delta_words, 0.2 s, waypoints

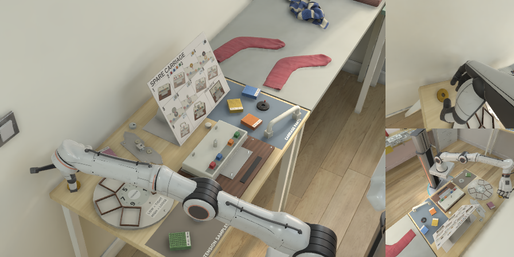R -399 1348 1127, -1 100 1, -21 -2 98, 29, tips 23 31 156, 23 102 157, 9 62 105, -14 57 94, -30 56 84. Base. Camera 1391, 1 70 72, 100 -1 0

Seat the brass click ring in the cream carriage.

R left 2 down 24 away 2 tipaway 0 open 1t500500500i500500500m500500501r499500500l500500500 B500500500
